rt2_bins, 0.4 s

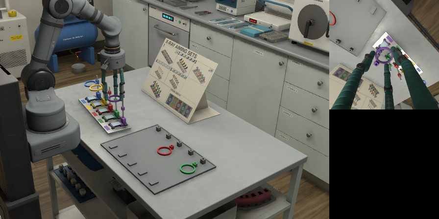R 408 120 162, 1 -1 -100, -99 17 -1, 57. Base. Camera -405 -1285 951, 54 70 -47, 80 -60 2

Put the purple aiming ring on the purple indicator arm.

0 128 127 125 128 128 128 156 128 128 128
